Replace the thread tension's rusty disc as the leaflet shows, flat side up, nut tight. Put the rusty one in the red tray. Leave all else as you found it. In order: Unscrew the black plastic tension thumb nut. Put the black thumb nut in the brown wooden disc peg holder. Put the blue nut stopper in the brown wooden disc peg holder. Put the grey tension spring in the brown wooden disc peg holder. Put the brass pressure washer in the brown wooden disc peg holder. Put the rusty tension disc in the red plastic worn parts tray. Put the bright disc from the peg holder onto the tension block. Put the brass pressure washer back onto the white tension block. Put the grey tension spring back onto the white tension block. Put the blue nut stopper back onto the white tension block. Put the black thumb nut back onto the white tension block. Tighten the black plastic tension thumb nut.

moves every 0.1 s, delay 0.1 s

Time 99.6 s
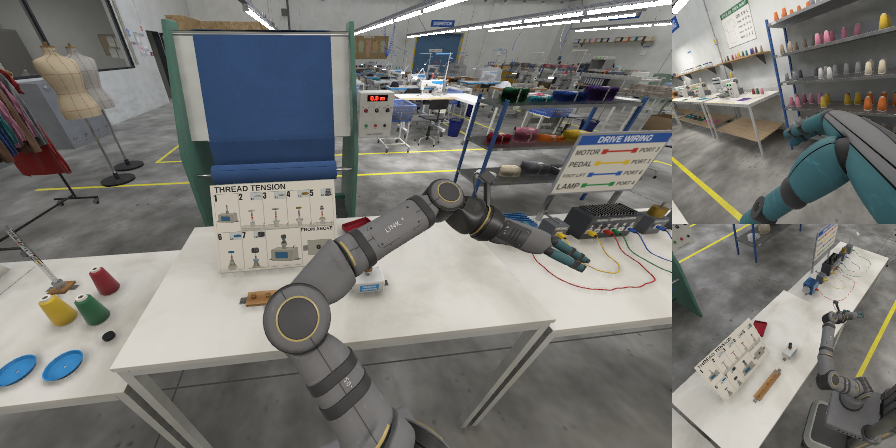C535 R597574337583551525536486408081t513490603i518589604m503590605e487579306

hold
R501500501
R502501501499499501500
R503504502499497502500e500501501
R506507503498494503500e499502501
R508509503497492503500e498504502
R511511504496489504500e499504503
R513512504495487504500e499504503
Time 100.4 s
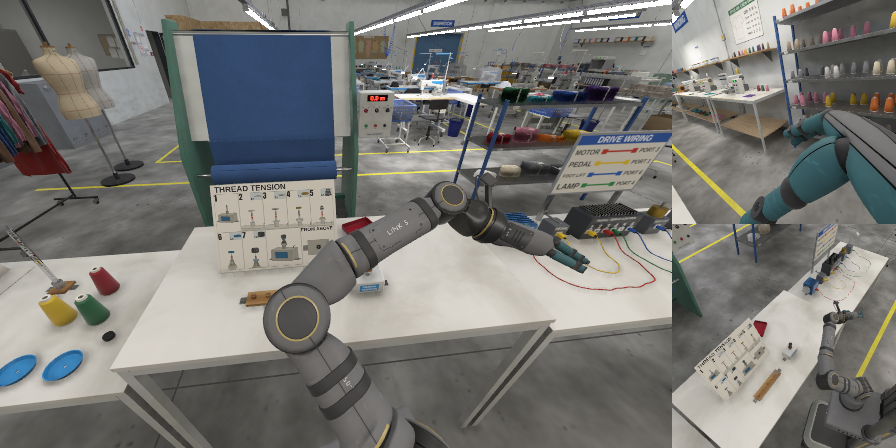C535 R599576338579554529543485411081t513490603i518589604m503590605e486580307

R515512504494484503500e498505504
R516510503494483501500e498506504
R517507501493482498500e498507504
R519503499494481494500e498508505
R521496495495482488500e499508506
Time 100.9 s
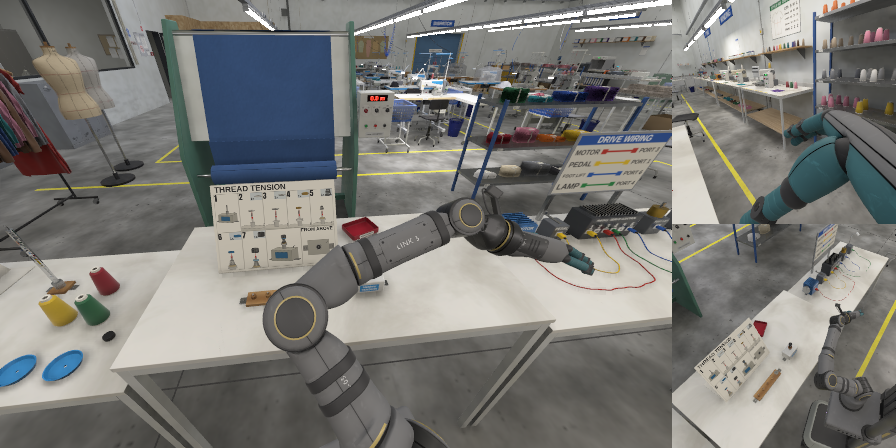C535 R605581340570559540561480423081t513490603i518589604m503590605e486581308

R524487492500485482500e500507507
R525479490509489476500e504504508
R526472489521494473500e508500508
R525468487536498472500e512496508
R522466481548501471500e516492508
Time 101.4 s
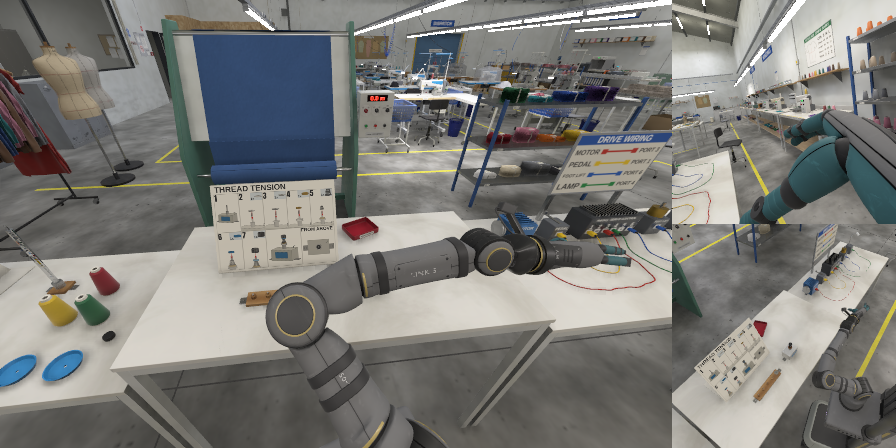C535 R615575338573538557568466435081t513490603i518589604m503590605e487584311

R516469471557503471500e518490507
R508480463560505471500e518487503
R494511475555504479500e512482493
R472558513540500496500e502476477
R441601558519492515500e492472460
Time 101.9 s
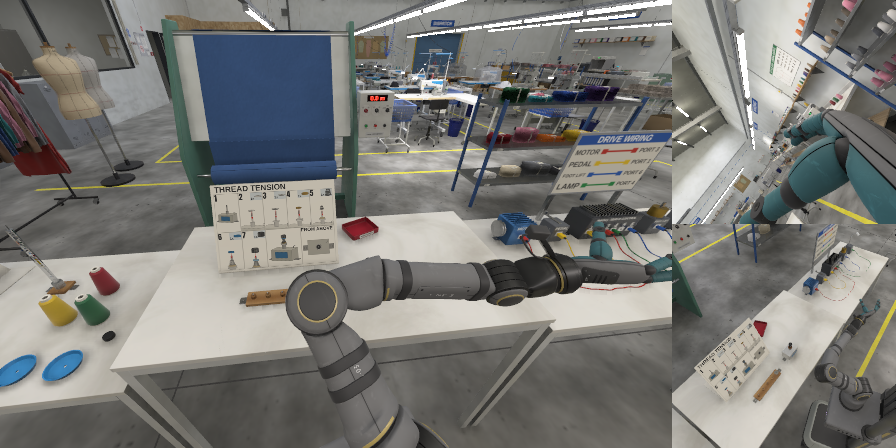C535 R620562327576462553557498418081t513490603i518589604m503590605e493579313

R406626583499485529500e490470448
R376630582484480534500e495469444
R363617563474478534500e509468449
R372590544470478530500e529466462
R395554535473479526500e548465475
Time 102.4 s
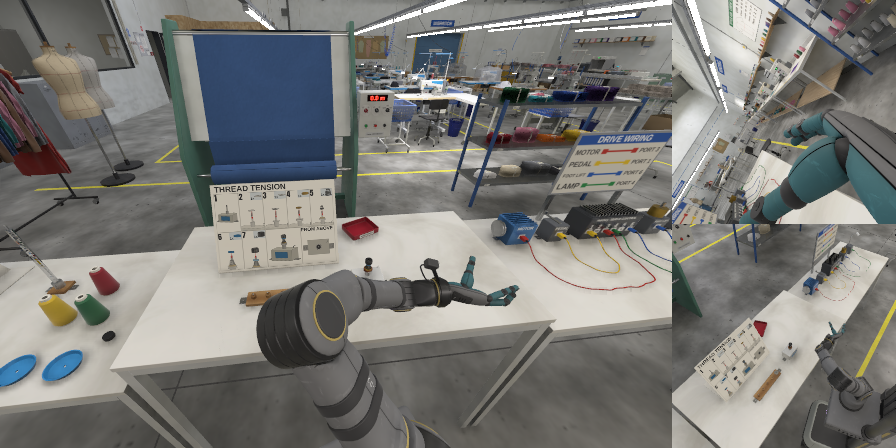C535 R583610353575485564566522428081t513490603i518589604m503590605e491567294

R419517532480481522500e561467482
R436485531488482519500e566472481
R446458527495483516500e565478475
R455436520501484513500
R462419511506485510500e556490462
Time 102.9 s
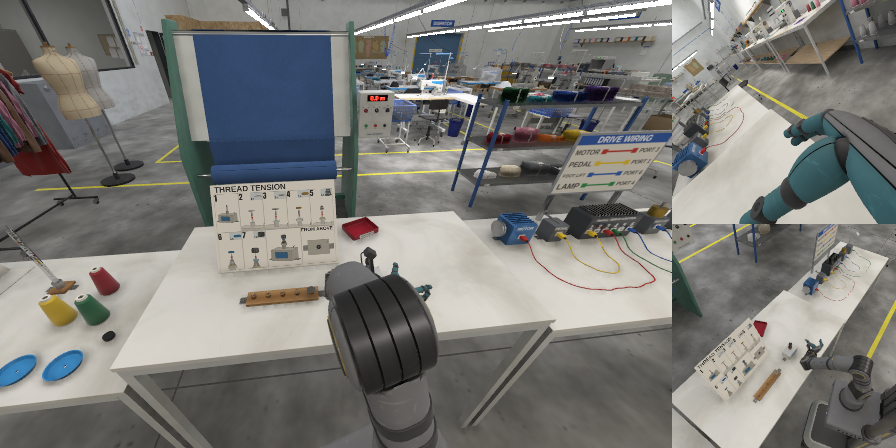C535 R546617367552528581577527442081t513490603i518589604m503590605e519553282

R467413500508485507500e548495459
R463422490505484503500e534499462
R452448484499482498500e517501471
R439482482491480493500e501501484
R432512482485478490500e490500496
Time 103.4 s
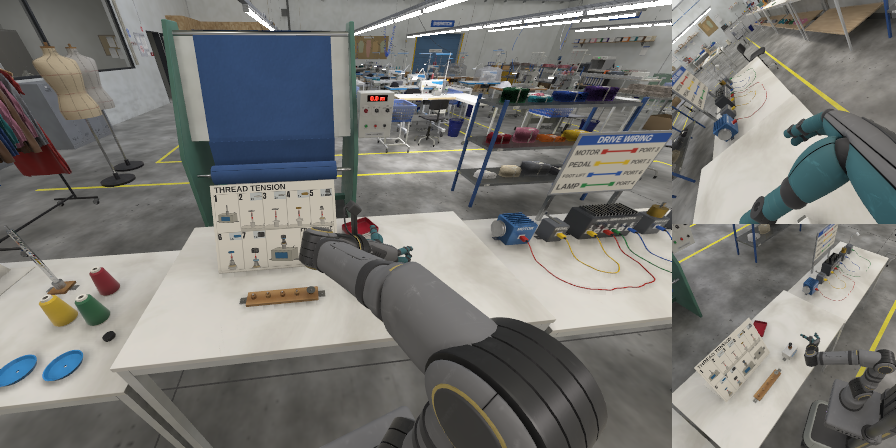C535 R531590366533528590584535459081t513490603i518589604m503590605e531552270

R432530480482478489500e486499502
R438537478481478489500e485499505
R447537476481480489500e486499505
R457535477483483490500e488500505
R465530478485486492500e490500504
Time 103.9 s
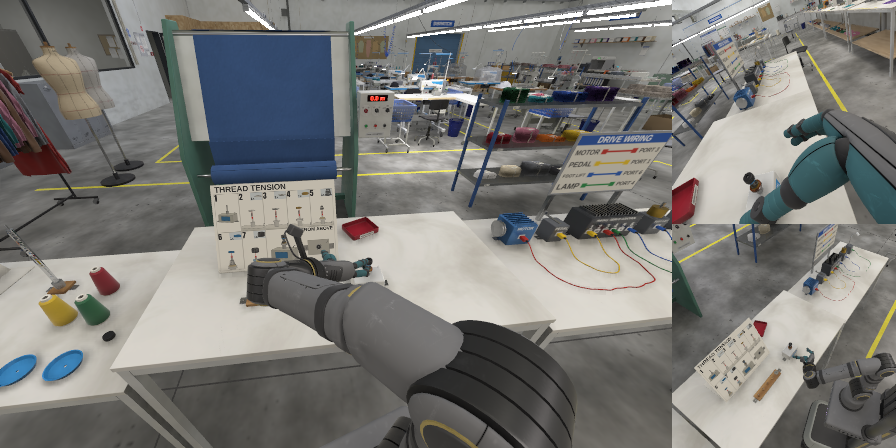C535 R503600356511546588597513481081t513490603i518589604m503590605e527552270

R473525481487488493500
R480519484490491495500
R487514489493493496500
R492509493
R496504497498498499500
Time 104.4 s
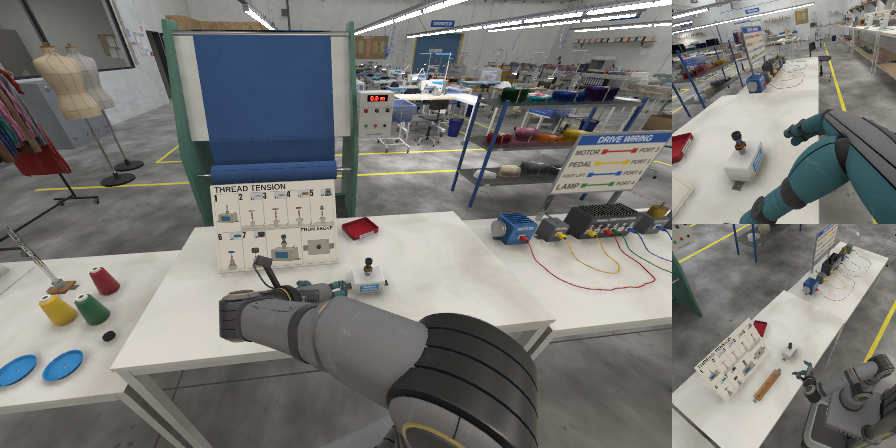C535 R492611348503560580600501496081t513490603i518589604m503590605e523552271

hold
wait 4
R501500502
hold
hold
hold
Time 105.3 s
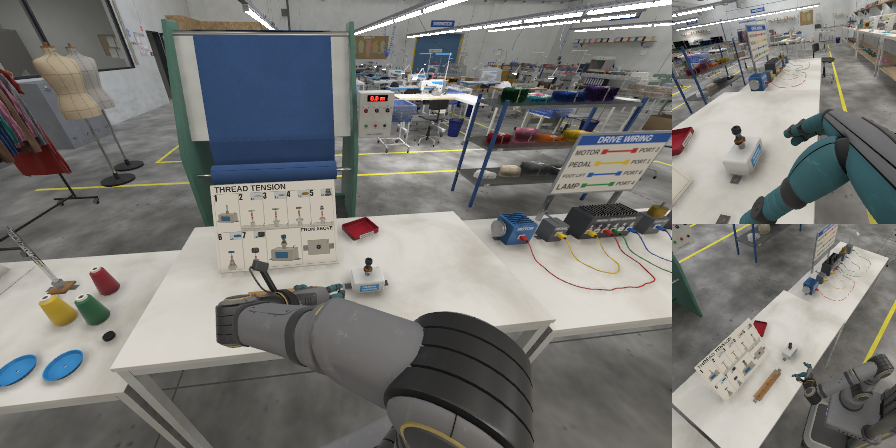C535 R491612347502562579600500498081t513490603i518589604m503590605e523552271

R501499501
B500495500
B501483500
B502467500
B503454500
B503447500
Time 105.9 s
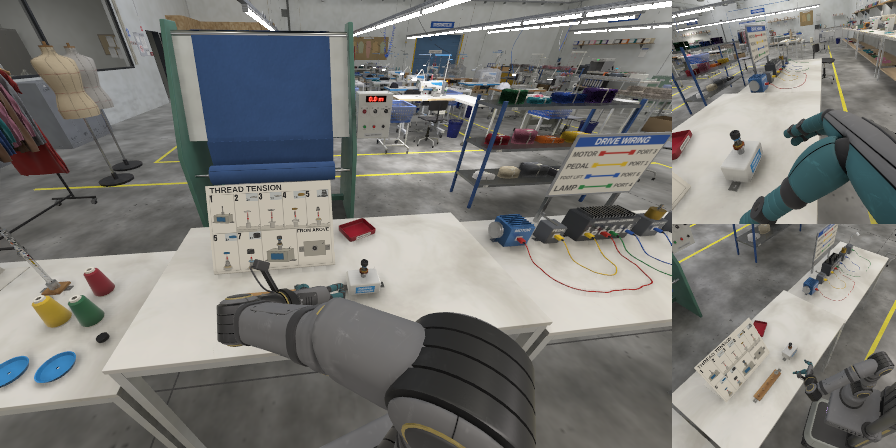C534 R491612348502561579600500497081t513490603i518589604m503590605e524552272

B503446500
B503452500
B502464500
B501479500
hold
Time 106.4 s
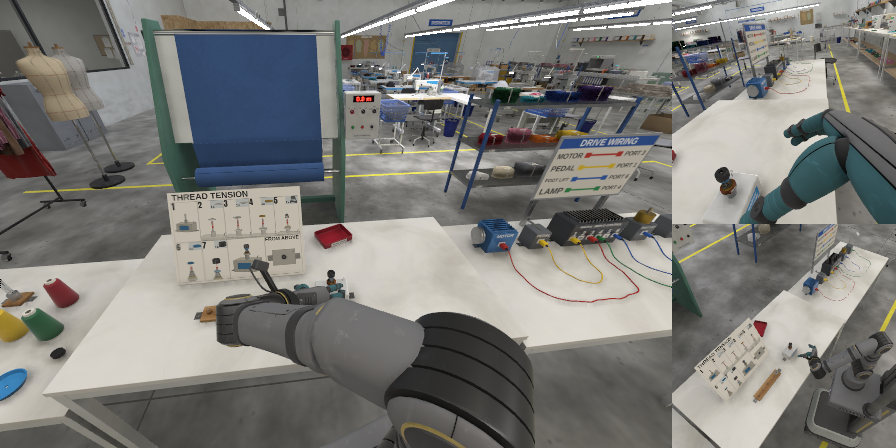C535 R490612347502562579600500498081t513490603i518589604m503590605e522552271

hold
hold
hold
hold
R502505508499500500500t500505501i500495501m500494500
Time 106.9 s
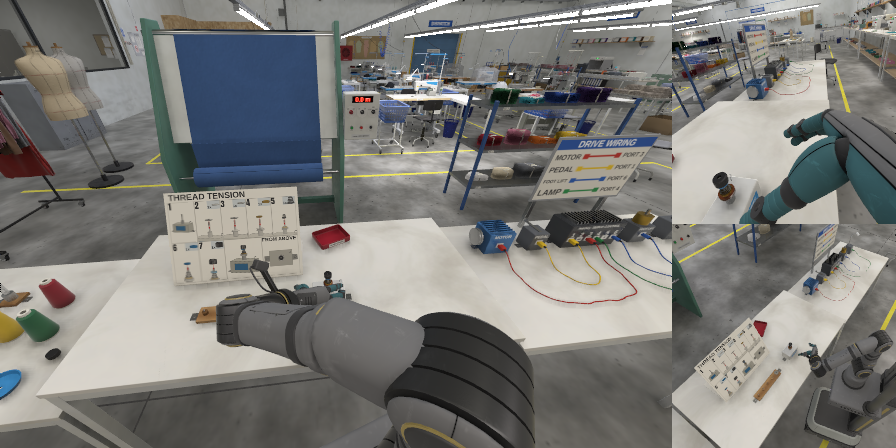C535 R491612347502562579600500498081t513490603i518589604m503590605e523552271

R503510517498499500500t500511501i500489501m500489500
R505516528496499500500t500511501i500487501m500488500
R506520535495499500500t500512500i500489500m500488500
R507523539494499500500t500511500i500489500m500488500
R508524540494498501500t500512500i500490500m500489500
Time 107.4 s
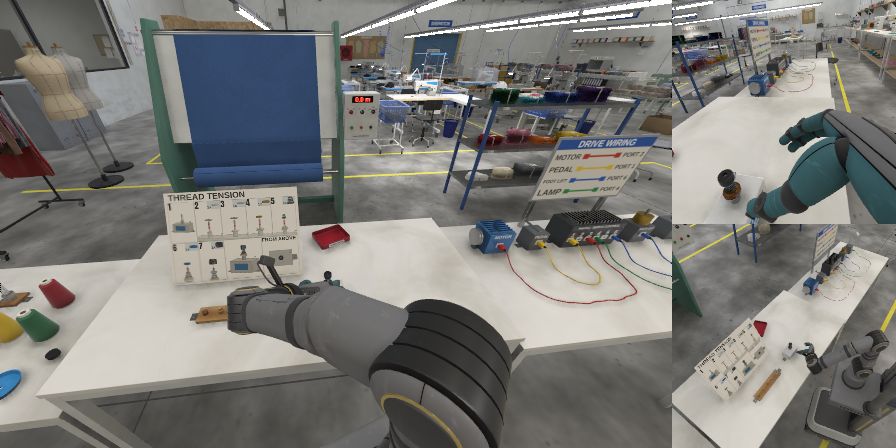C535 R492616355502564577600500498061t513502605i518575606m503576605e520552276

R507524539494498501500t500511500i500494500m500496500
R506523536495498501500t500501500i500499500m500499500
R504521530t500499500i500499500m500499500
R503518525498499500500t501514497i500488498m500493499
R502516520t500502500i500499500m500498500
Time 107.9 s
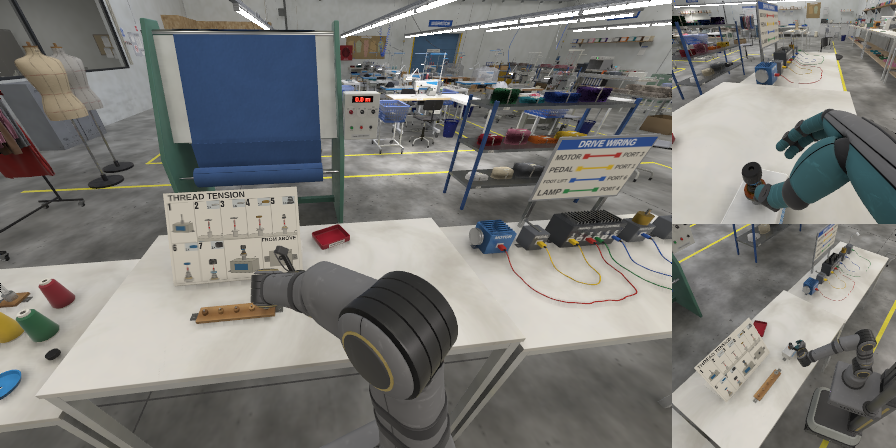C535 R494626370500570571600500500042t513512605i518566606m504567605e514555286

R502514517i500502500
R501510512
Rt500497500
hold
hold
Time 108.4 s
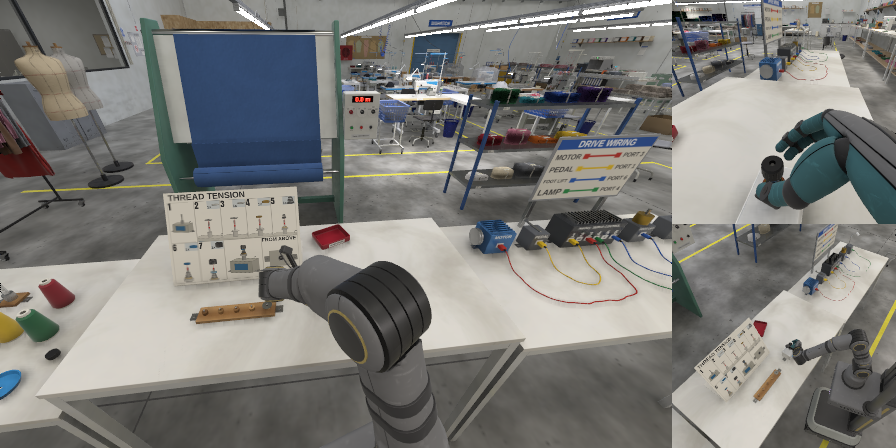C535 R495632376500571570600500501038t513515605i518565605m504565605e511557292

hold
R501500502
R502501503
hold
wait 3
Rt500505500i500495500m500495500
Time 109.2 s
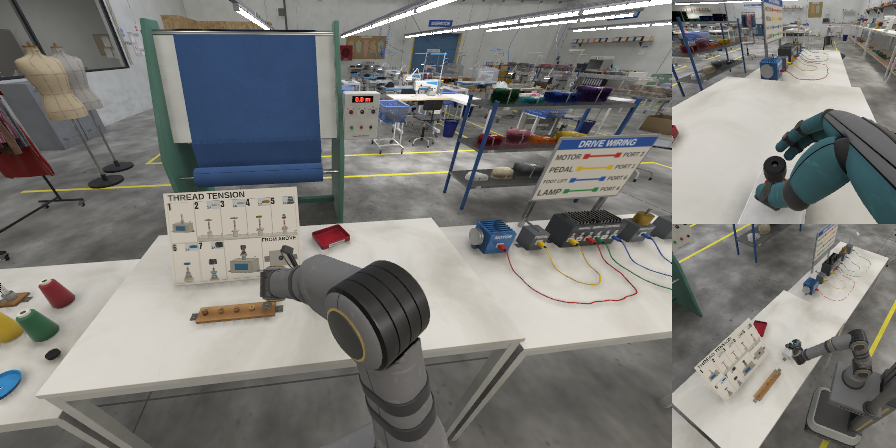C535 R495632377500571571600500501038t513514604i518565605m504565605e511557292

hold
Rt500505500i500495500m500495500
Rt500504500i500495500m500495500
Rt500504500i500495500m500495500
Rt500504500i500495500m500495500
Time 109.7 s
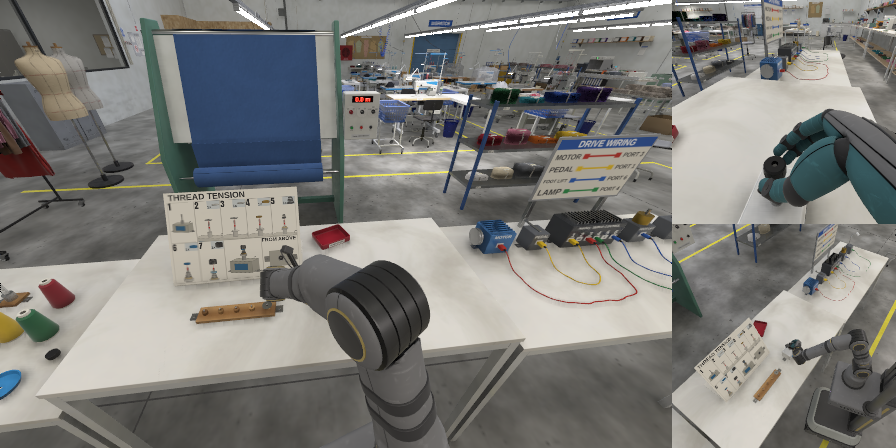C535 R495632377500571571600500501025t513520604i518558605m504558605e511557292

Rt500504500i500495500m500495500
Rt500504500i500495500m500495500
Rt500499500m500495500
Rt500508498i500494498m500497499
Rt502525491i499485494m500493496
Rt505538480i499477488m500488493
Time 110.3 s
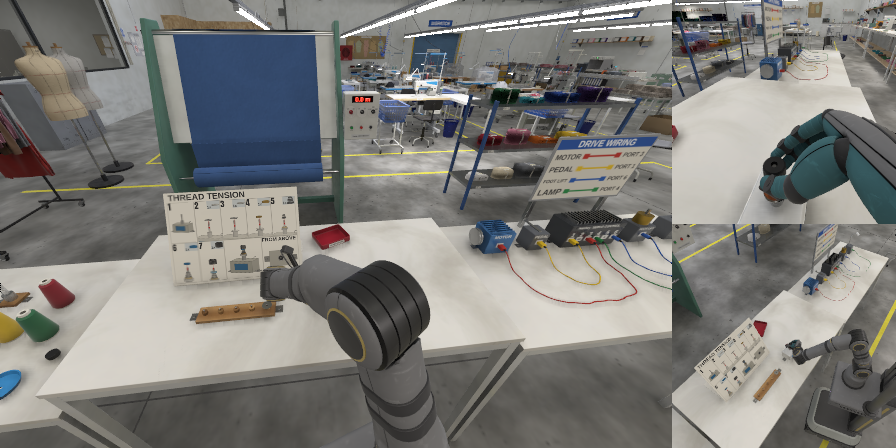C535 R495632377500571571600500501017t513523605i518552605m503552606e511557292

R500500500500496500500t505540478i499474487m501487493
R502499499500488500500t505539478i499473486m501486493
R503499499500481500500
R504499499500476500500
R504499500500475500500
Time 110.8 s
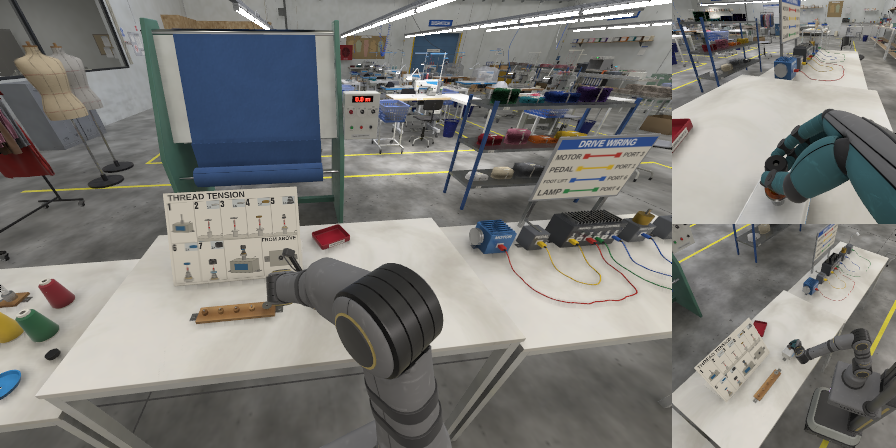C535 R495633377490571570599500515013t515526604i518551605m502550604e513556290

R504498500500475500500
R504498500500475500500
R504497499500475500500
R504497499500474500500t500537478m502489495
R505497500500475501500
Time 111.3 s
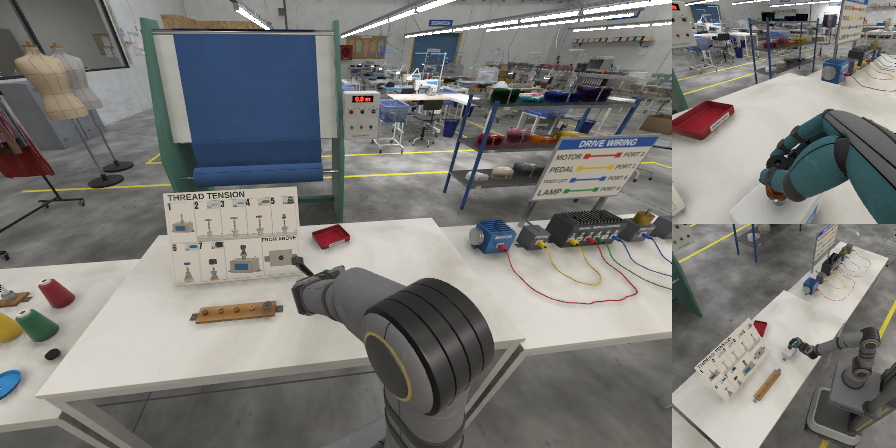C535 R495633377464571560586500552011t516527604i518550605m502550604e521553280

R505497500500475501500
R505497500500475501500
R505498499500479500500
R505498499
hold
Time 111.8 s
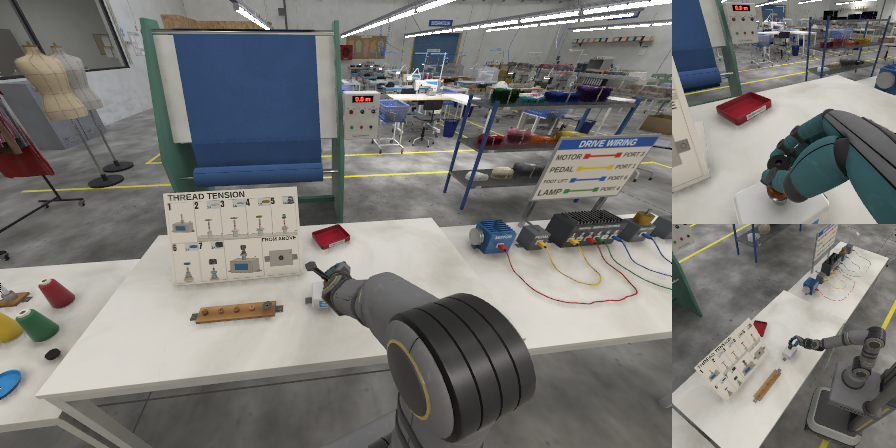C535 R495633377447571547566500575011t515527604i518550605m502551604e524552277

Rt500536479m502487494
hold
hold
Rt499529486i498480490m500490495
Rt499511497i499493498m500496499
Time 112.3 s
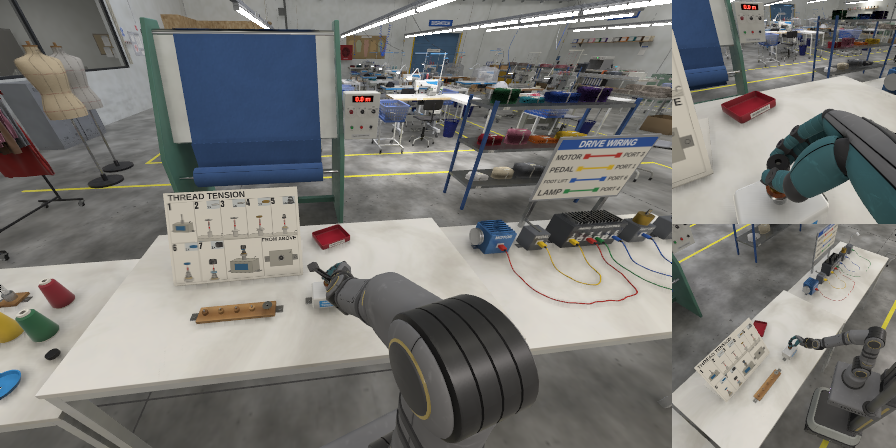C535 R495633377446571545564500577011t515527604i518550605m504551605e525552277

Rt500499500i499501500m499500500
Rt500499500i499501500m500501500
Rt499499499i499501499m500502499
Rt499499499i500501499m501502499
Rt499496499i500504499m500505499
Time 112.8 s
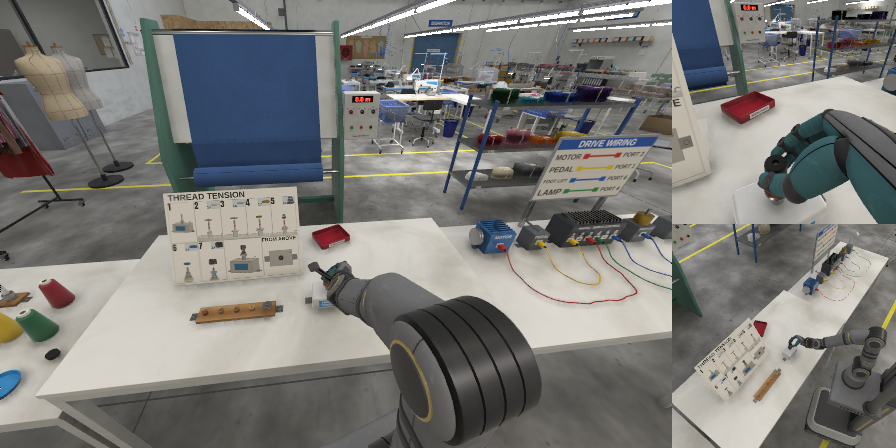C535 R495632377446571545564500577018t516523604i518554605m504554605e525552277

Rt498490500i499511500m500511500
Rt498490500m500509500
Rt498495501i499506501m500505501
Ri500501500
hold
R501500501499500499500
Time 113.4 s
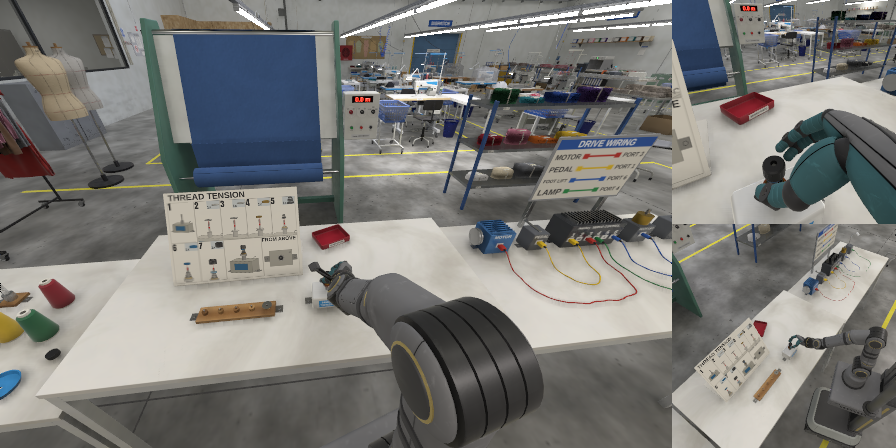C535 R496632377446571545564500577038t513514604i518564605m504564605e525552276

R501499501496501496500
R500498502493502492500
R498497503490503489500
R497498503487503487500
R497499502485503486500
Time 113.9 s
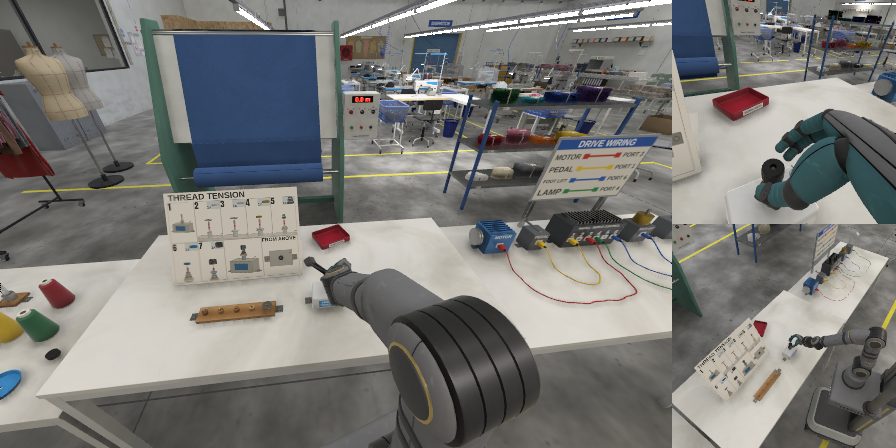C535 R496632378456580540567500574037t513514605i518564605m504564605e524552277

R496500501484503485500
R496500500483504484500
R496500501483504484500
R497499501483504484500
R497499502484504484500
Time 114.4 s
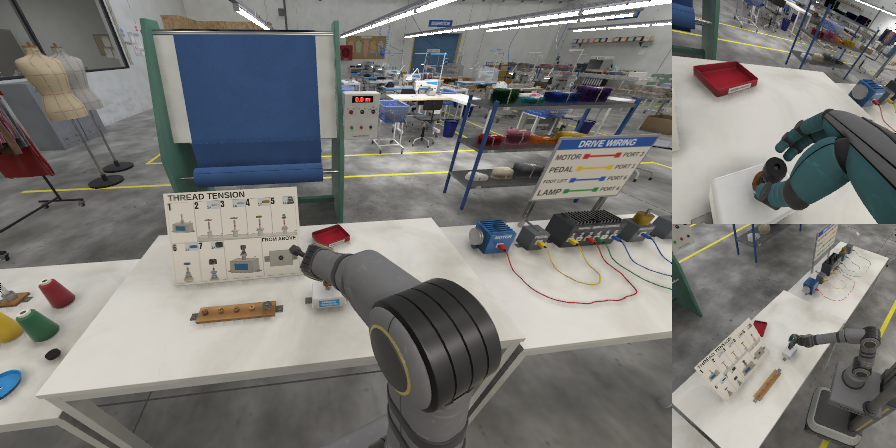C535 R495632378477595521571501570037t513514605i518564605m504564605e520554284

R497499502484504484500
R497500503484504484500
R497500503486504486500
hold
R499500501496501495500
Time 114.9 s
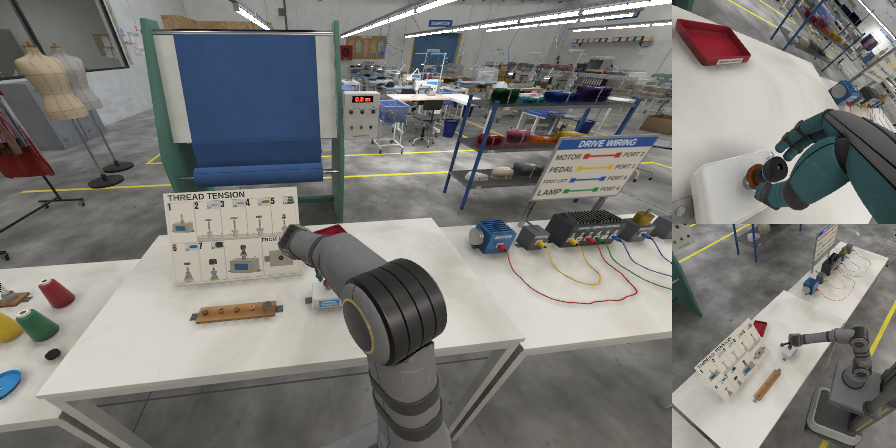C535 R495632378498600501575500566037t513514605i518564605m504564605e514557294

hold
R501499500
hold
hold
R510500501
R521500501
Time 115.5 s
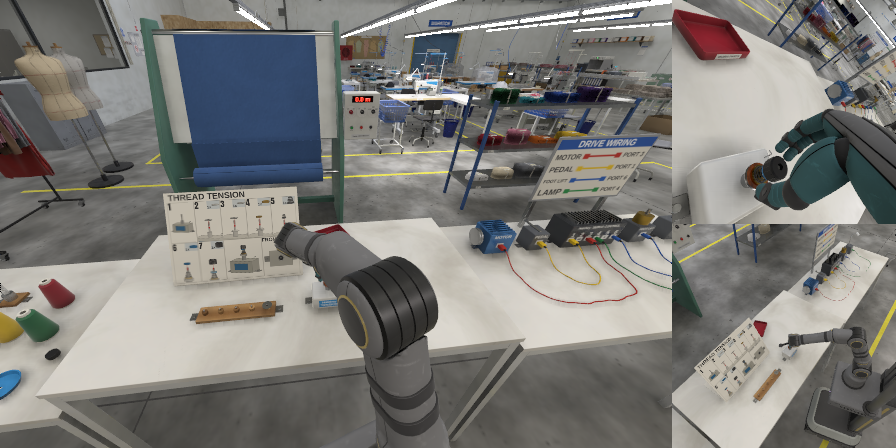C535 R495632378500600500575500566037t513514605i518564605m504564605e514558295

R526500505
R524499510
R515500516t500502500
R506500521t501504500
R494500520t503505500
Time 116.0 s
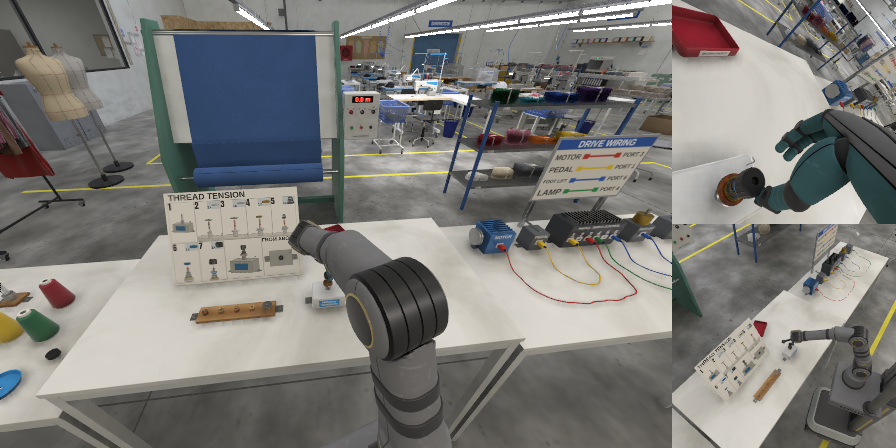C535 R503632380500600500575500566040t510511605i518564605m504564605e516557294

R485500516t505505500
R479500506t506502500
R478501495t506498500
R485500485t504495500
R494500480t502493501
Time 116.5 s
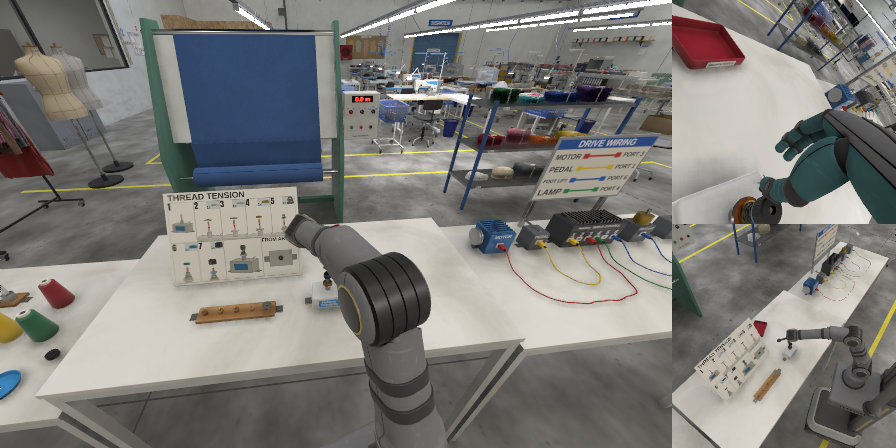C535 R498631385500600500575500566030t514521604i518564605m504564605e514559298

R506500481t499493501
R515500485t496494501
R520500494t493496500
R521500505t492501500
R515500515t494504499
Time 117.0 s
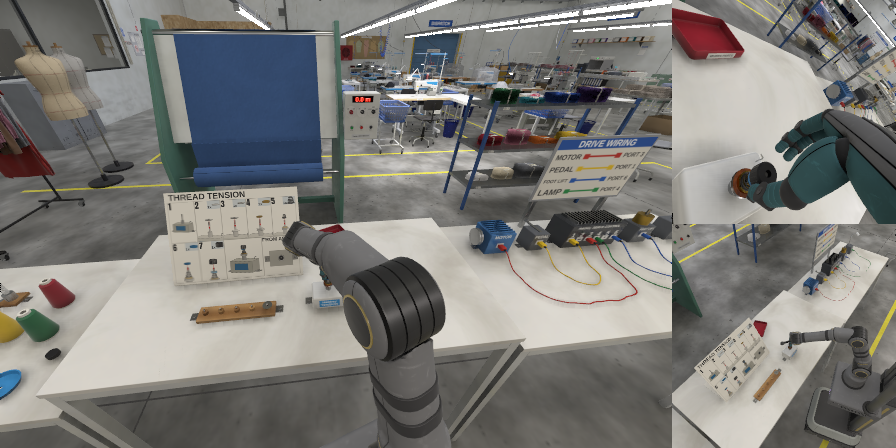C535 R500632378500600501575500566043t517509605i518564605m504564605e516557294

R506500521t496507499
R494500520t500508500
R485500516t503507500
R480500506t507504501
R479500496t508499501
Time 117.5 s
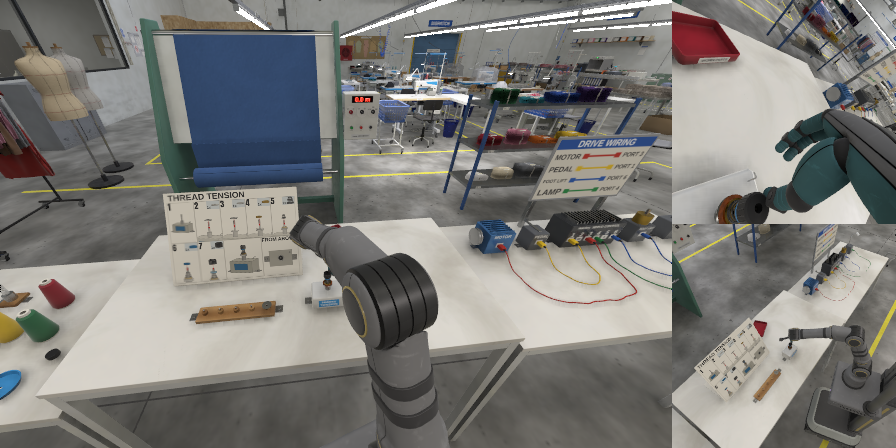C535 R502631385500600500575500566034t506518604i518564605m504564605e515559298

R485501486t507495501
R493501479t504491501
R506501479t499490501
R515500484t496491501
R521500494t493494500
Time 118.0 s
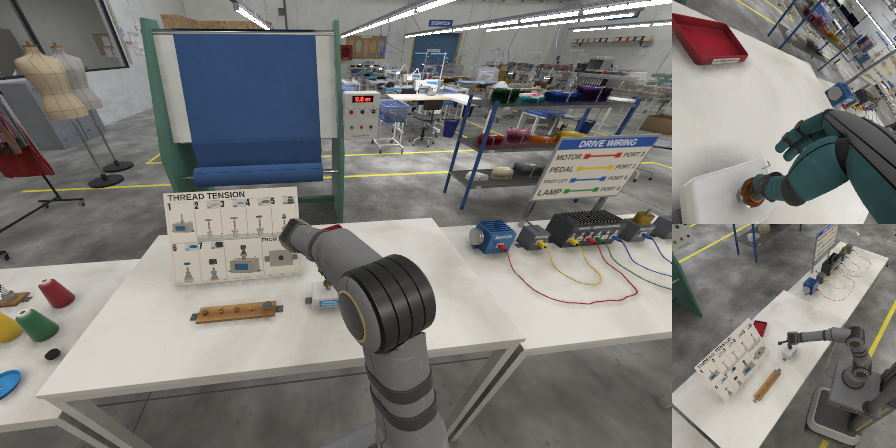C535 R497631380500600501575500566035t520516604i518564605m504564605e515558295

R521499505t492500500
R515500515t493504500
R506500521t496507500
R494500520t500508500
R485500515t503507500
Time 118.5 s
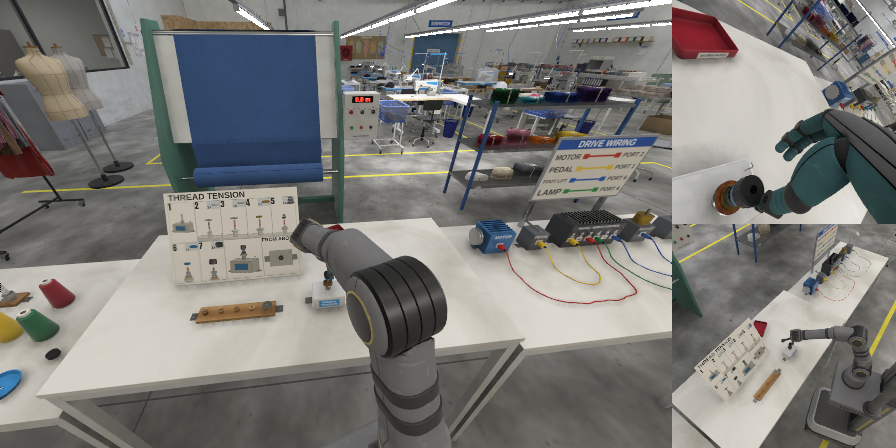C535 R503631383500600500575500566041t506510604i518564605m504564605e515558297

R479500506t507505500
R478500496t508500500
R485501486t507495501
R494501479t504491501
R506500479t500490501
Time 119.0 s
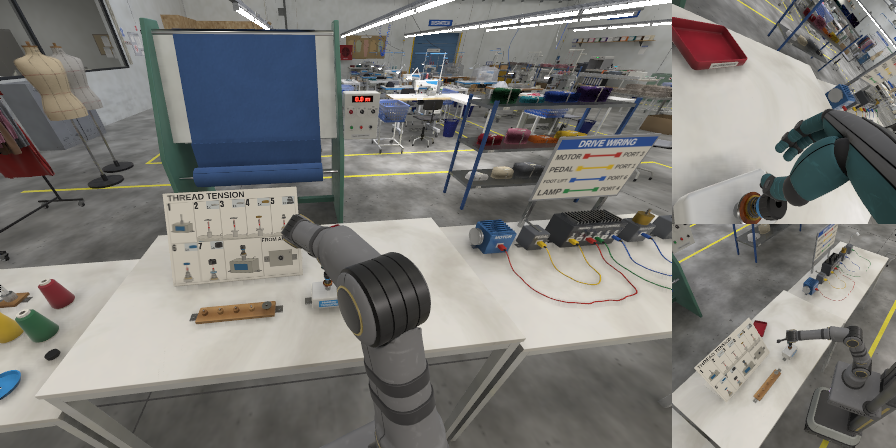C535 R497631383500600500575500566030t517521604i518564605m504564605e514559297

R515500484t496491501
R521500494t493494500
R521500505t492499500
R515500514t493504500
R506500520t496507500
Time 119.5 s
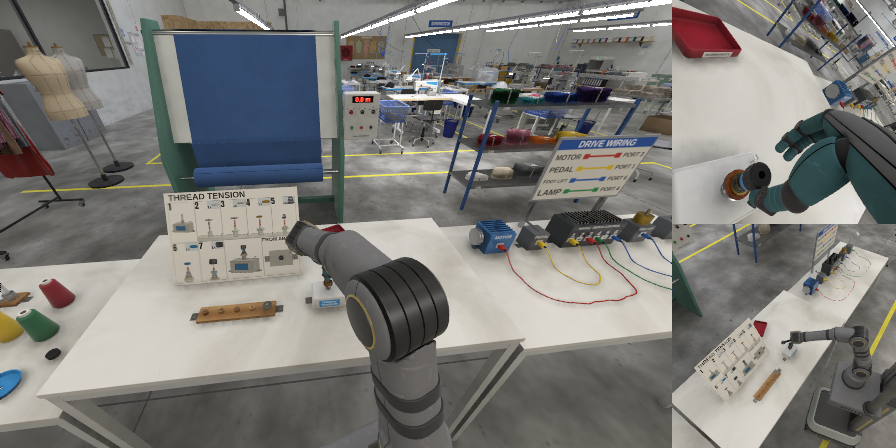C535 R502631379500600501575500566045t512506604i518564605m504564605e516557294

R495500520t500509500
R485500516t504508500
R479500507t508506500
R478501496t508501500
R485501486t507495501
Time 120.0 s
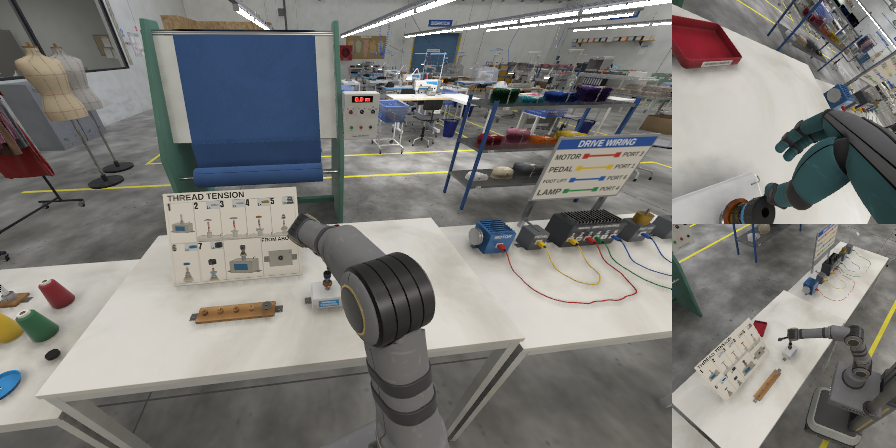C535 R499631385500600500575500566029t510523603i518564605m504564605e514559299

R493501479t504491501
R499500481t500490502
Rt497491501
R502500495t494493501
Rt494496500
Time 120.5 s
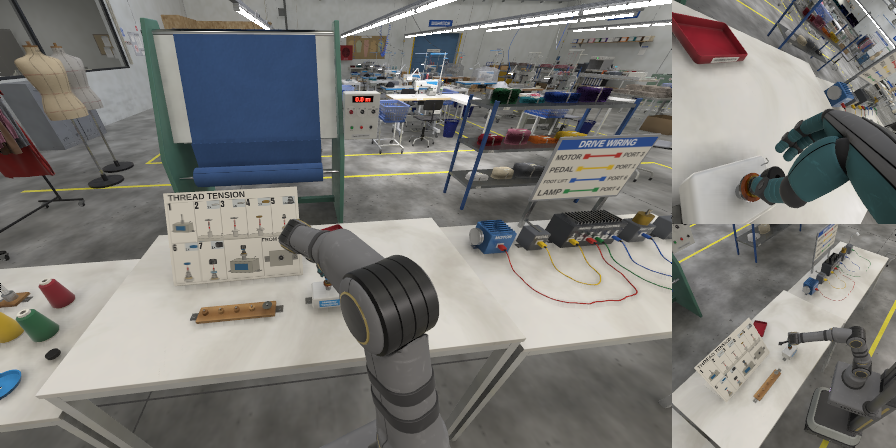C535 R497631380500600501575500566037t518514605i518564605m504564605e515558295

Rt496500500
Rt498503500
R503499499t500503500
R510499497
R517499497t500502500
